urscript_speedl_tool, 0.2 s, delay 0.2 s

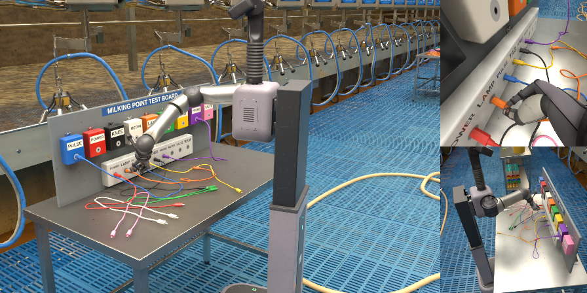R -376 653 1750, -71 69 14, 53 40 74, 0, tips 12 31 104, 14 45 106, 5 38 53, -8 36 47. Base. Camera 1530, 0 30 95, 100 0 0

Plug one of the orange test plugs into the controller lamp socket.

speedl(in_tool([-0.039, 0.026, -0.028, 0.00, 0.00, 0.00]), a=5)
rq_move(253)
set_thumb([0.000, 0.000, 0.000])
set_index([0.000, 0.000, 0.000])
set_middle([0.000, 0.000, 0.000])
set_ring([0.000, 0.000, 0.000])
set_base([0.000, 0.000, 0.00])
